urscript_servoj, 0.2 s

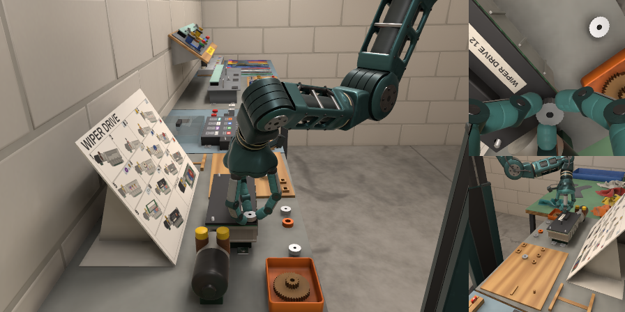R joints -60 21 82 -41 -112 -85, 335 308 955, 0 -1 -100, -67 74 -1, 20, tips 0 -14 150, 15 9 152, -20 12 153. Torso joints 832. Base. Camera 124 873 1329, 36 -85 -39, -92 -39 -2
servoj([-1.0510, 0.3662, 1.4326, -0.7226, -1.9491, -1.4865])
rq_move(221)
set_thumb([0.000, -0.014, 0.150])
set_index([0.015, 0.009, 0.152])
set_middle([-0.020, 0.012, 0.153])
set_torso([0.832])
set_base([0.000, 0.000, 0.0000])

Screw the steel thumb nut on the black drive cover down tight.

servoj([-1.0488, 0.3753, 1.4206, -0.7169, -1.9500, -1.4784])
rq_move(219)
set_thumb([0.000, -0.016, 0.150])
set_index([0.015, 0.008, 0.151])
set_middle([-0.020, 0.011, 0.153])
set_base([0.000, 0.000, -0.0005])
